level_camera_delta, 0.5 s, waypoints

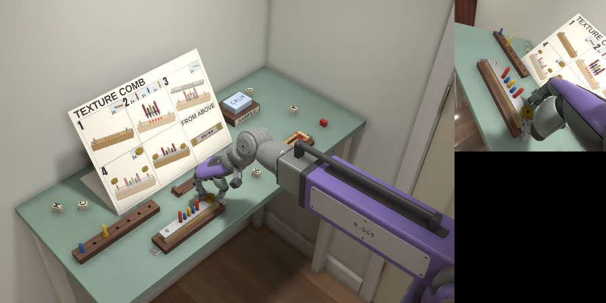R -44 971 884, 1 100 -1, -94 1 35, 21, tips 14 28 122, 24 65 123, 7 65 123, -8 30 71, -16 30 62. Base. Camera 1030, 0 68 74, 100 0 0

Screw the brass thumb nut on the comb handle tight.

R499501499502622500484t502510498i499493499m499494498r500499493l500500496 B500500500
